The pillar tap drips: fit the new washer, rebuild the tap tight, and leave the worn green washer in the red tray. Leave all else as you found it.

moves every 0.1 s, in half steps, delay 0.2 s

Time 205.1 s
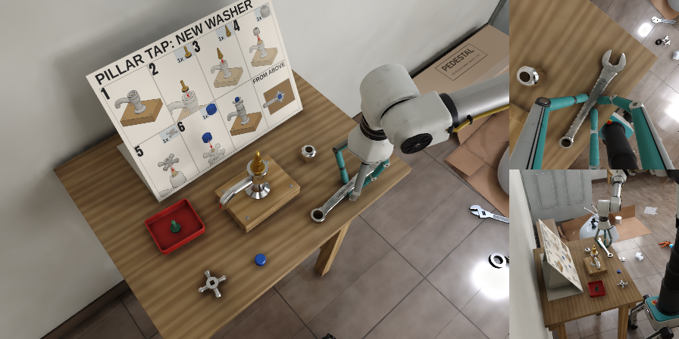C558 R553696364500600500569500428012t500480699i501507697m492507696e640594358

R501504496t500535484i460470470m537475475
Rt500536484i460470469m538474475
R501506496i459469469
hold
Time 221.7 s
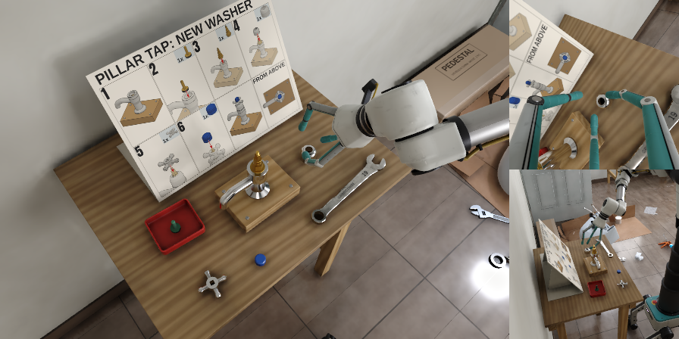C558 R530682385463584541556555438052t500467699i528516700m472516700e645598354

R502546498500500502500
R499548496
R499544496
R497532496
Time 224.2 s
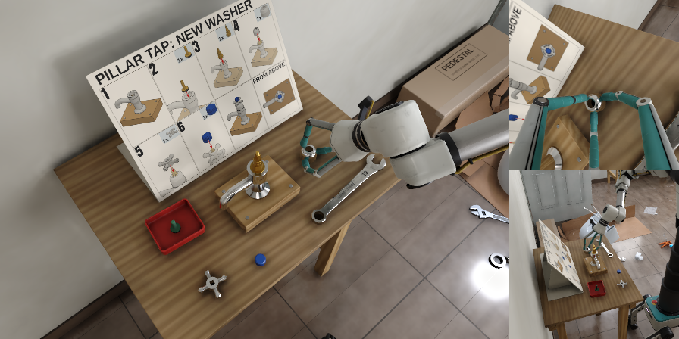C558 R531693385463583541556555438033t500478698i521512699m479512699e643602354

R497454496t500511497
R490434492500498500500
R483416485500496500500
R471400473500494498500
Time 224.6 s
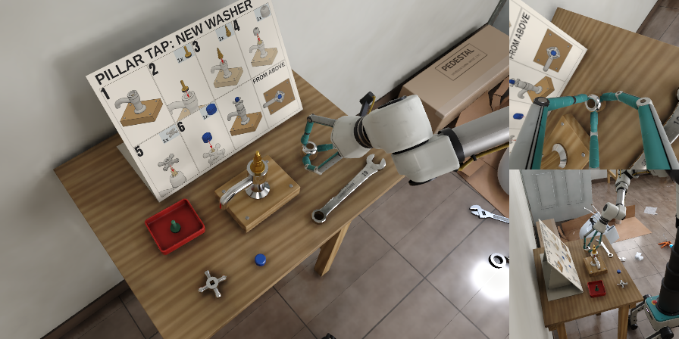C558 R531688385463583541556555438033t500478698i521512699m479512699e644600354

R459388463500492498500
R447384451500492498500
R437384442500490500500
R430388435500490500500
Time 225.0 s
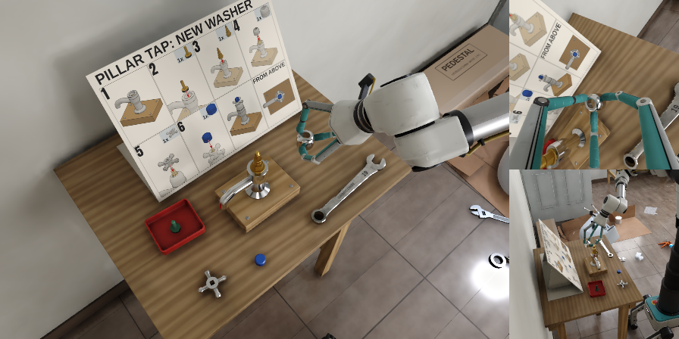C558 R525671380462583539558555440033t500478698i521512699m479512699e642596357

R427396432500490500500
R425408430500492500500
R425422430500492500500
R432442437
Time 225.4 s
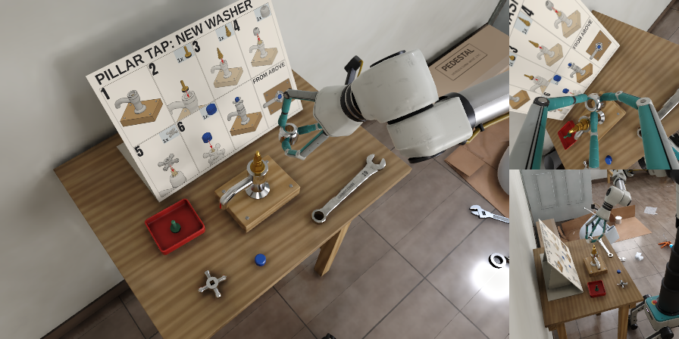C558 R513655370459583537561555443033t500478698i521512699m479512699e631594362

R439464444500496500500e427498521
R454486457m518491494
R470502471500498500500
R485508484500498500500
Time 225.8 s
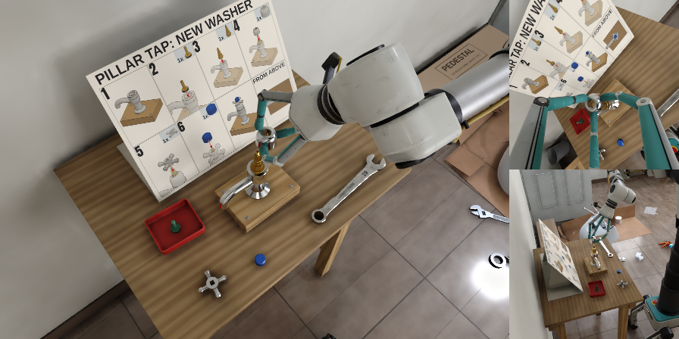C558 R503648361458583536562555445033t500478698i521512699m479512699e618595366

hold
hold
R499500496
hold
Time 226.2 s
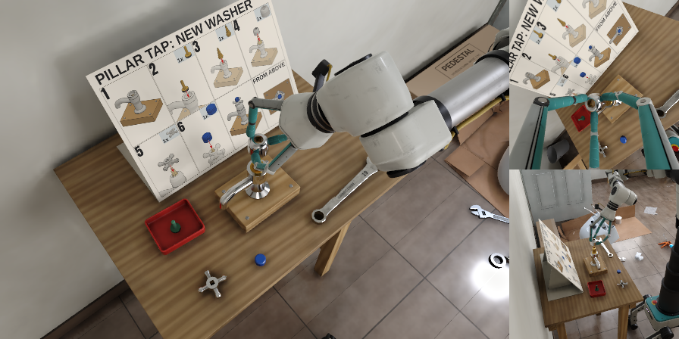C558 R501649359458583536563555445033t500478698i521512699m479512699e616595366

hold
hold
Ri482491494m518491494
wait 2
R499510496
R497522496
R497538496
R497548496
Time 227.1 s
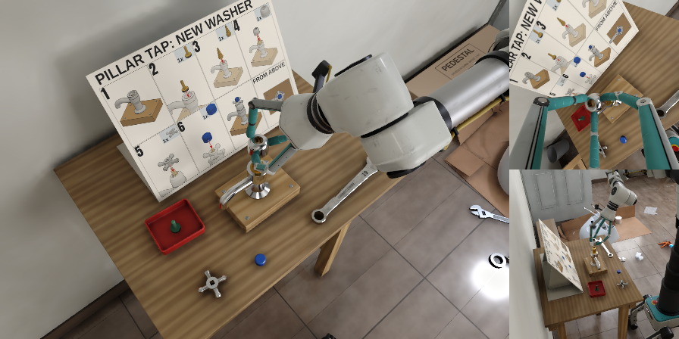C558 R501650359458583536563555445033t500478698i521512699m479512699e616596366

R499552496
R499550496
R499544496
R499536496
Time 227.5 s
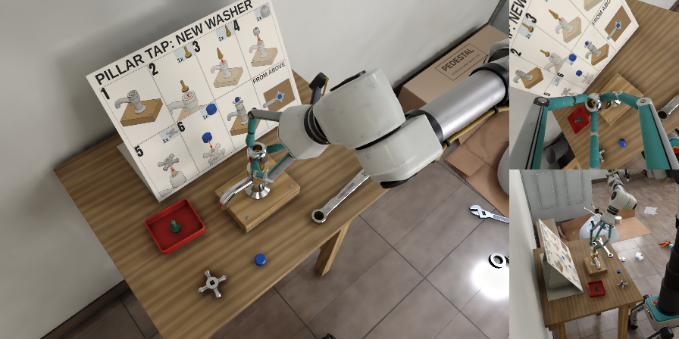C558 R501658359458583536563555445033t500478698i521512699m479512699e616600365

R499526496
R499518496
hold
hold
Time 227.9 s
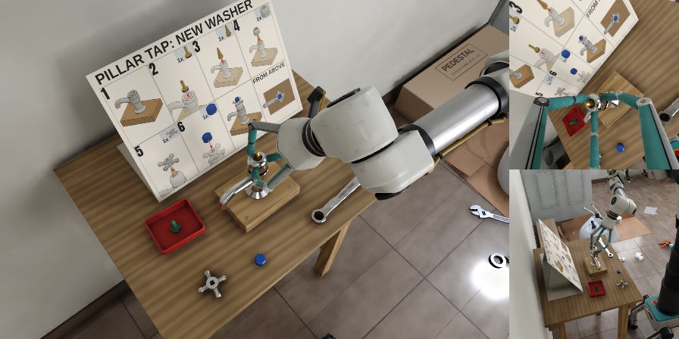C558 R501664359458583536563555445033t500478698i521512699m479512699e617603364

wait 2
Rt500505499i491496498m509496498
R500498498502498500500t500501500i500500501m500500501
Rt500499500i501500500m499500500
R500498498502498498500t500499500i501501500m499501500
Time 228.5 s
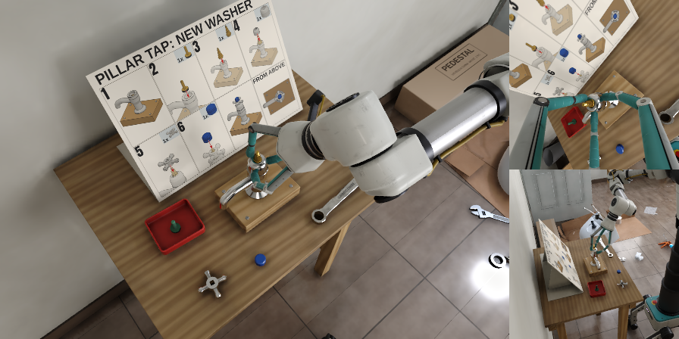C558 R501665359458583536563555445034t500478699i521512699m479512699e617603363

Rt500498499i501501499m499501499
R500494498t500498500i502501500m498501500
R499486496500500500500t500491500i507504500m493504500
R499476496500502502500t500490501i507504500m493504500
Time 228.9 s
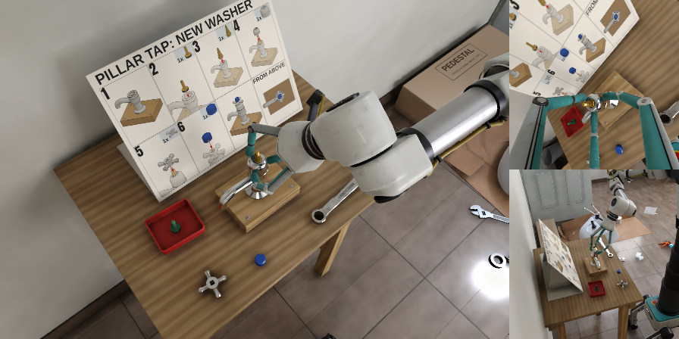C558 R501665359458584536564555446039t500476698i523513699m477513699e616603364

R499456496
R499436496
R497424494500500498500t500499500
R496426489497498496500
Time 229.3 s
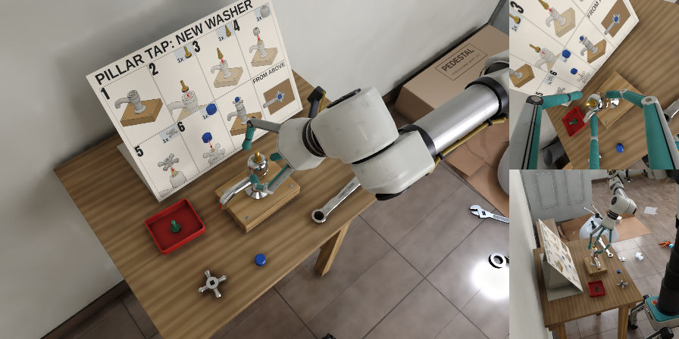C558 R501661359458583536563555446056t500466699i530517699m470517699e616601364

R486444468497496492500
R476470445496492487500
R463500419493488481500
R454522402491484473500
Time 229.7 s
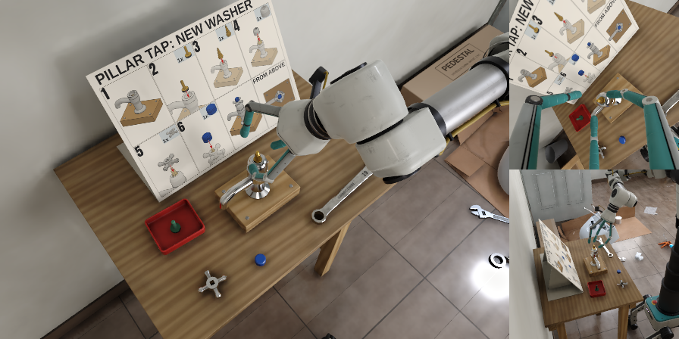C558 R500650357459584535565554446057t500465699i530517699m470518699e611596367

R448542391488480468500
R448552389486476466500
R448560391484474464500
R451568395482472465500
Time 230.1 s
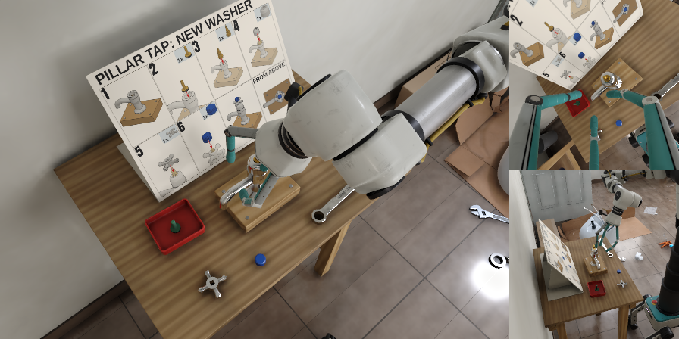C558 R494655342469591527576541450057t500465699i530517699m470518699e591598367

R454574399480472465500
R454580402478474467500
R458582410479476471500
R464582423482480477500
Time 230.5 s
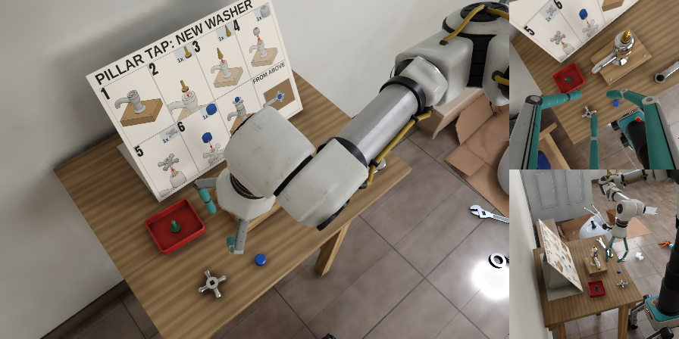C558 R487666325485598514589520459057t500465699i530517699m470518699e572601363

R473576440487484482500
R480568457490488488500
R489552473493490493500
R494538487495494495500
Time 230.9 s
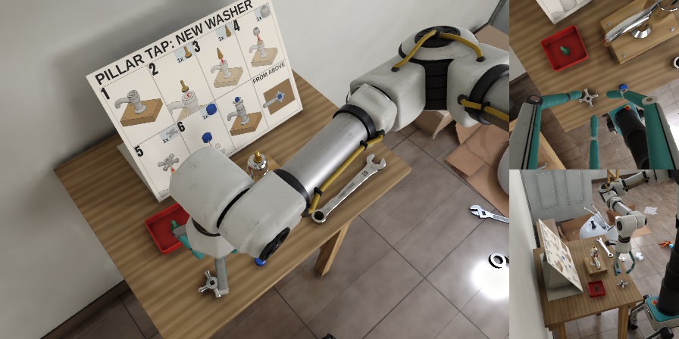C558 R482680312497600503595504468057t500465699i530517699m470518699e562606357

hold
hold
R499502496
hold
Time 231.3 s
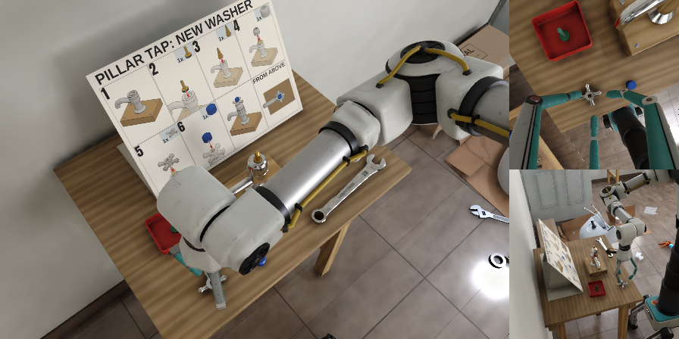C558 R481686310500600500596500471057t500465699i530517699m470518699e560608355

hold
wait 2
R499506496
R499514496
R501528496
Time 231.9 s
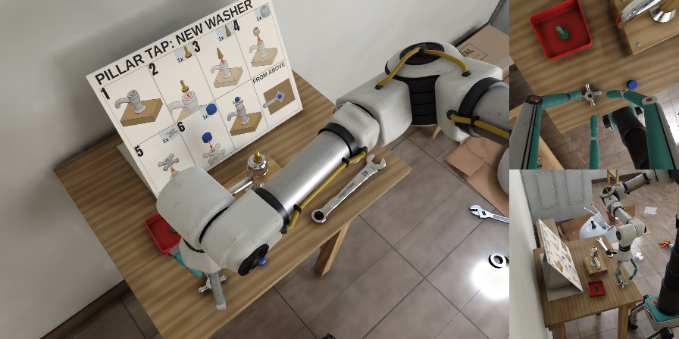C558 R481686310500600500596500471057t500465699i530517699m470518699e560608355

R499536496
R501538496
R499534496
R500526498
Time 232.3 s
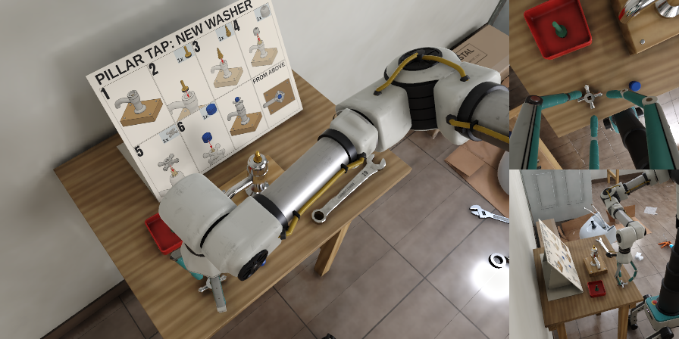C558 R481691310500600500596500471057t500465699i530517699m470518699e561611354

R500516498
R500508498
hold
hold
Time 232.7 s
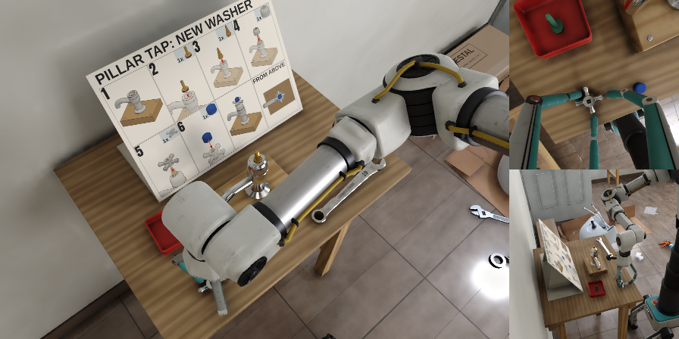C558 R481695310500600500596500471057t500465699i530517699m470518699e561612353

hold
Rt500502500i498499500m502499500
Rt500505500i496498500m504498500
hold
Rt500505500i496498500m504498500
Rt500505500i496498500m504498500
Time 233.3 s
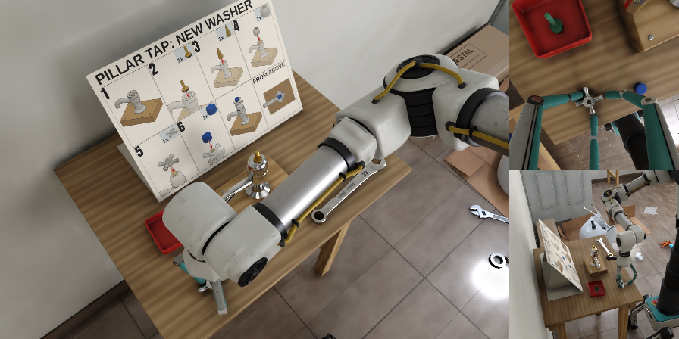C558 R481695310500600500596500471050t500469699i527516699m473516699e561613353

Rt500504500i496498500m504498500
Rt500499500i496498500m504497500
Rt500501500i499499500m501499500
Rt500508498i492495498m509494498
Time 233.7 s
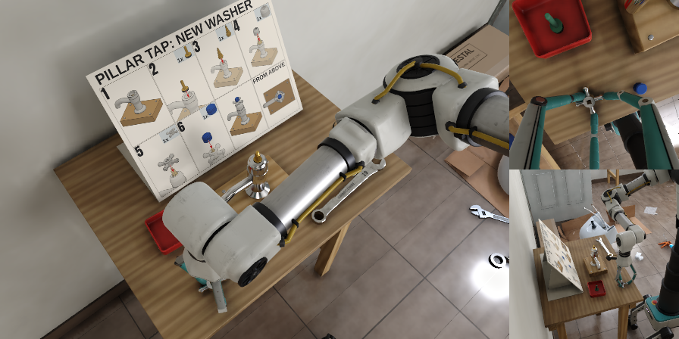C558 R481695310500600500596500471043t500472700i524514699m476515700e561613353

Rt500516496i485491495m516491495
Rt500518495i480488493m521488493
R499492496m520487493
R500480498m519486493
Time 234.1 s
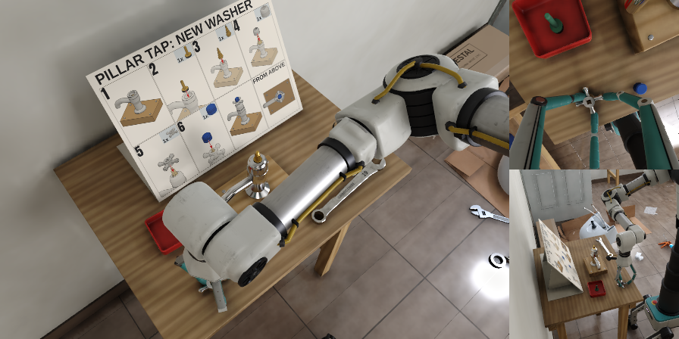C558 R481695310500600500596500471040t500474699i522513699m478515699e561613353

R503464504
R506448511
R513432526500496500500
R520420543500494500500
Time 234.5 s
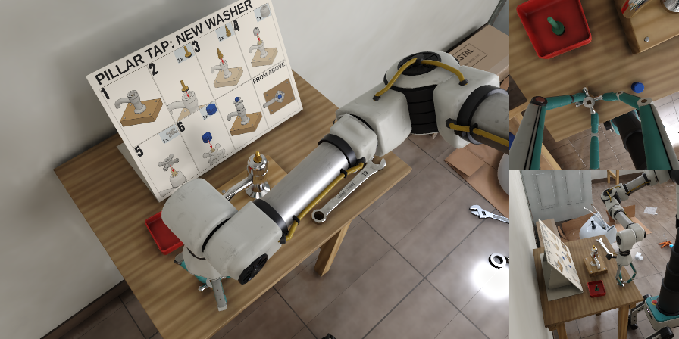C558 R482691310500600500596500471039t500474699i522513699m478514699e561611354

R529408560500492500500
R534400575500490500500
R539398584500490500500
R540398590500488500500i482488494m519485493
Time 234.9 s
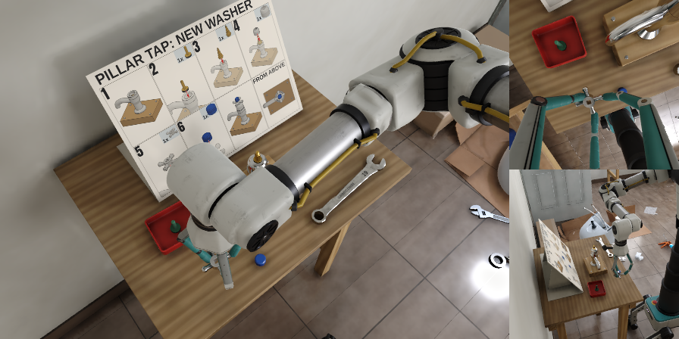C558 R485678319500600500597500475039t500474699i522513699m478514699e567602360

R543400594500488500500
R544404600500488498500
R546408601500488498500
R546416601500488498500
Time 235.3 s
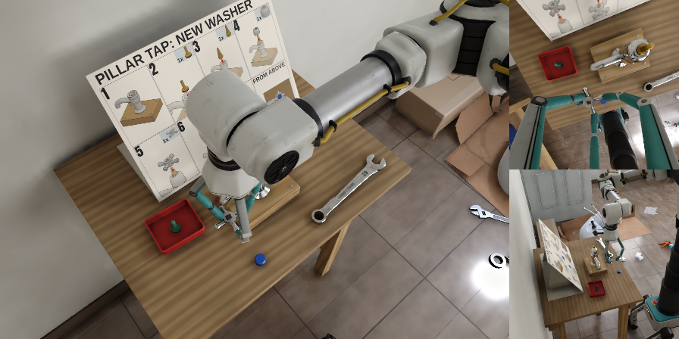C558 R492662334499600500598501481039t500474699i522513699m477514699e578592367

R546428598502490500500
R542442590502492500500
R536466577502494500500
R529490562500494498500
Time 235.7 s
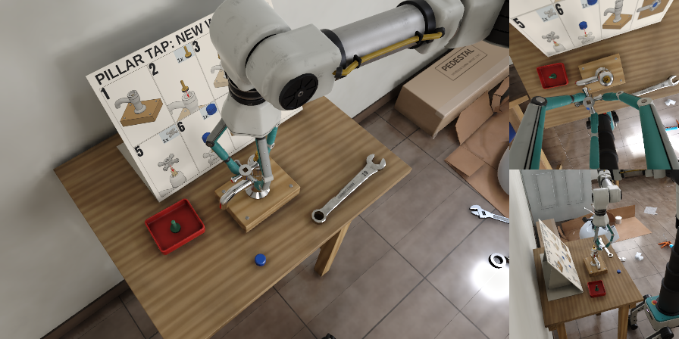C558 R500650351499600500599501487039t500474699i522513699m477514699e589584370

R517508540i482487494m518484493
R510514521
R503512506
R502506500502500500500
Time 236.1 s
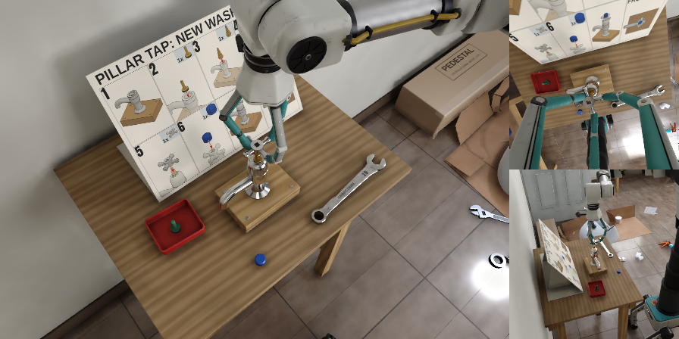C558 R503650359500600499599500489039t500474699i521513699m477513699e594583370

hold
hold
hold
hold
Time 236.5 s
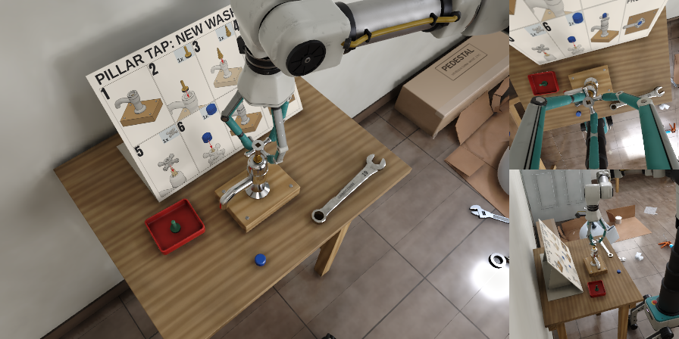C558 R504651359500600500599500489039t500474699i521513699m477513699e594584370

hold
R500502498t500516496i484487494
R500510498500502502500
R500516498
R500518498
R499518496500502500500
R499520496
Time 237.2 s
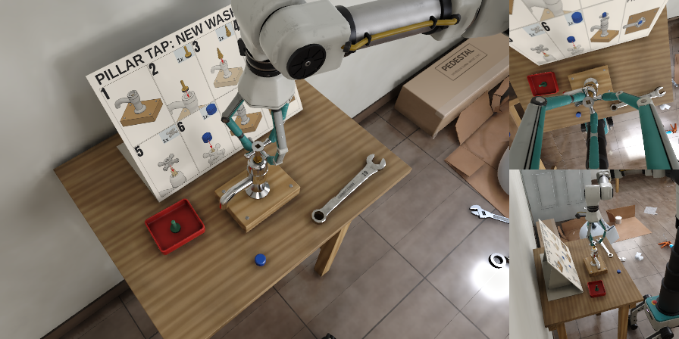C558 R504653360500600500599500489039t500473699i521512699m477513699e595585370

R499520496
R500520498
R500516498
R499510496
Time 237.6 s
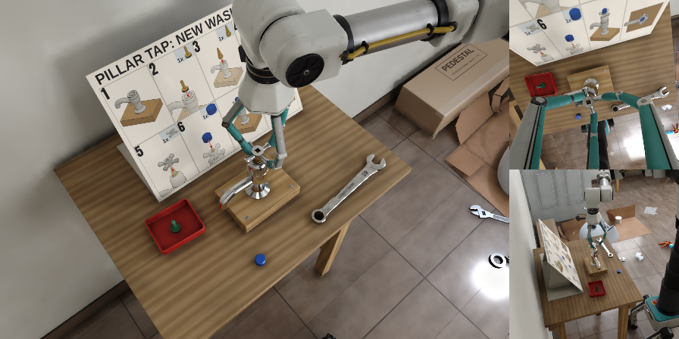C558 R504657360500600500599500488039t500473699i521512699m477513699e595587370

R499506496
hold
hold
R499498496500498500500t500513497i488490496m514488495
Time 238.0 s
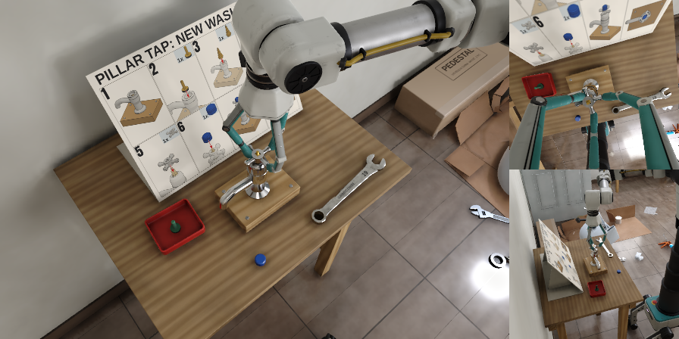C558 R504659360500600500599500488039t500473699i521512699m477513699e595588370

Rt500504499i496497499m505496499
Rt500499500i501500500m499500500
R500498498500498500500t500499500i501501500m499501500
Rt500499500i501501500m498501500
R500494498t500498500i502501500m498501500
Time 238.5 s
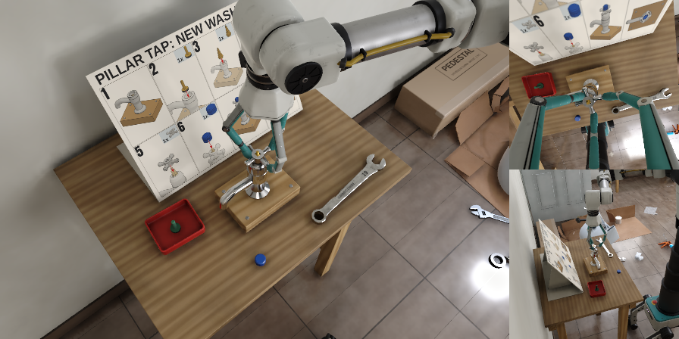C558 R504659360500600500599500489043t500471699i523513699m476514700e595588370

R499486496t500496500i503501500m497502500
R499476496500502500500t500497500
R499458494t500499500i503502500m498501500
R498446488
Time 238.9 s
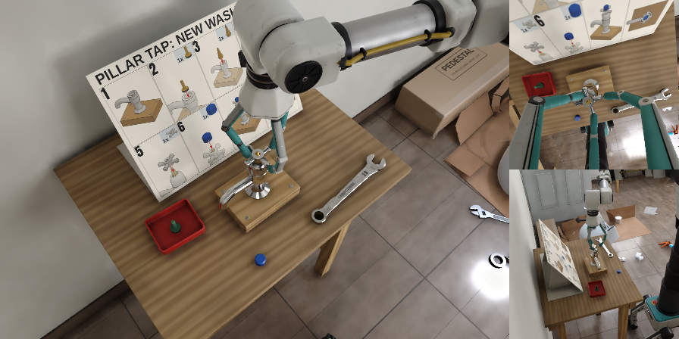C558 R504658360500600500599500489049t500468699i526514699m473516700e595587370

R498450466
R497468438500498500500
R494496410502496500500e482500499
R495524389
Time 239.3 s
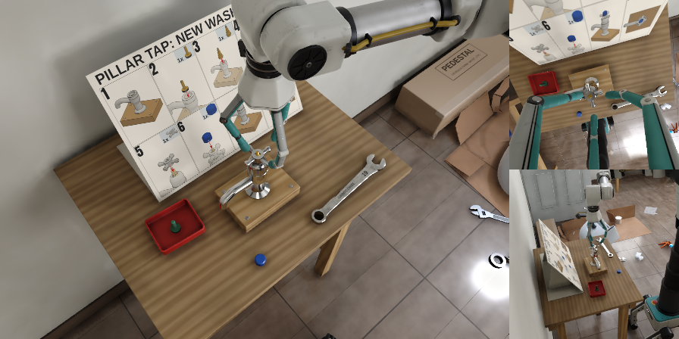C558 R504651357499600500599500488052t500468699i528516699m472516700e594584370

R493552381500494500500
R496572383500494498500
R495590391500492500500
R495602403500492500500
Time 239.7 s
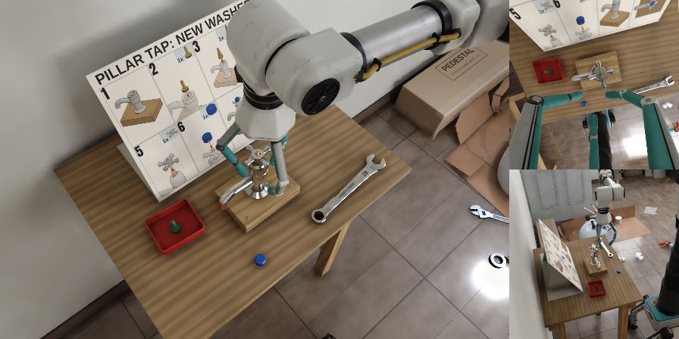C558 R502655341500600500600501491052t500468699i528516699m472516700e588588369

R496608421
R497606440498494500500
R499596458
R499582474
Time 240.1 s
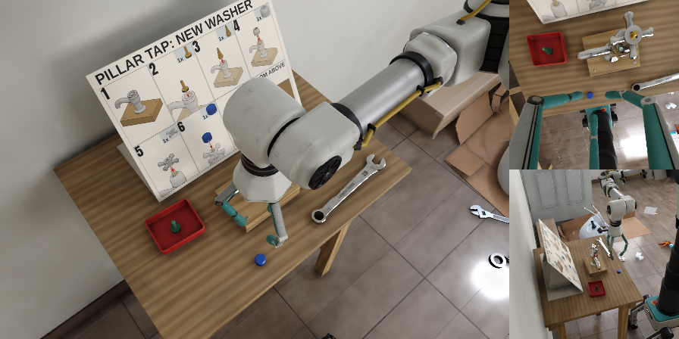C558 R502671326500600500600500495052t500468699i528516699m472516700e583599366

R499562484500498502500
R501544492
R499524494
hold
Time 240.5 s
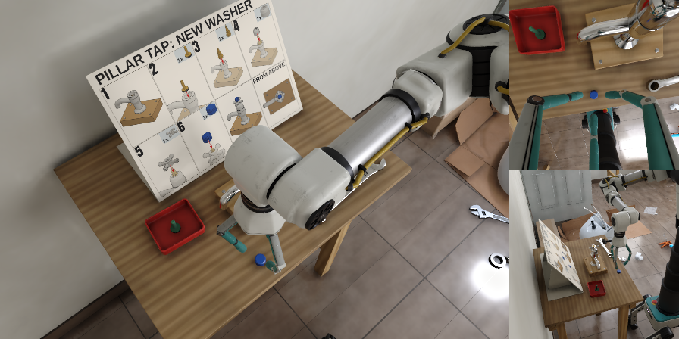C558 R502684322500600500600500496052t500468699i528516699m472516700e583605363

hold
hold
hold
hold
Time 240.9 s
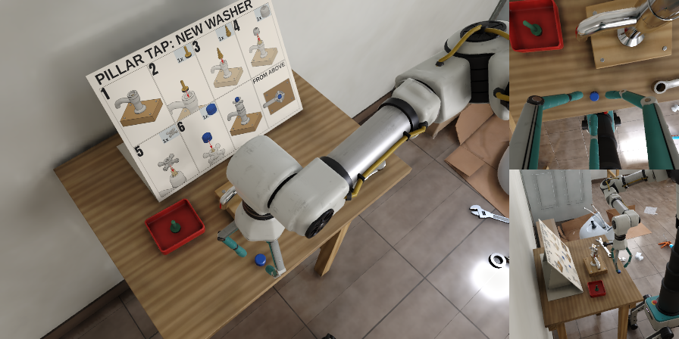C558 R502687322499600500600501497052t500468699i528516699m472516700e583606363

hold
R500506498t500505500i496497500m505497500
R500514500t500510500i492495500m509495500
R500526500t500504499i494497499m506497499
R498534500t500501500i499500500m501500500
R500536498t500502500i498499500m502499500
R500534498t500506499i493496499m508495498
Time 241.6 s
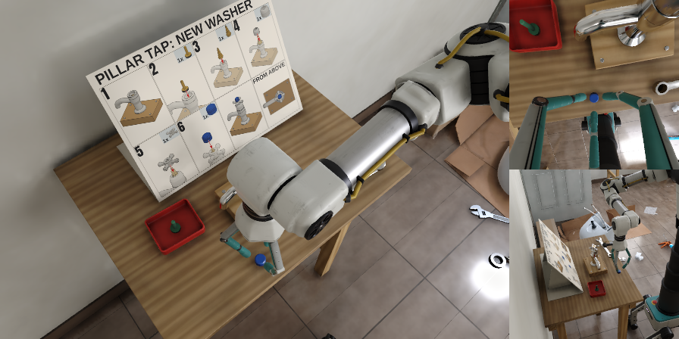C558 R502689323500600500600500497037t500475699i521512699m479512699e583607362

R500526498t500501500i499500500m501499500
R500518498t500502500i498499500m502498500
Rt500499501i502501501m497502501
hold
